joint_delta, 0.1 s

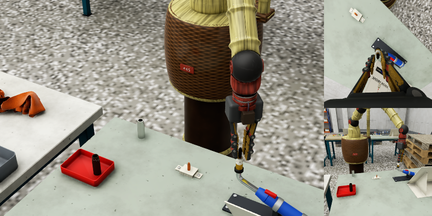R joints -37 46 16 70 0 48 -7, 606 435 223, 0 0 -100, -69 73 0, 17. Torso joints 455. Base. Camera 1686 933 1209, -67 -47 -58, -56 83 -3

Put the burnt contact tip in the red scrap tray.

R500500500500500500500483 B500500500
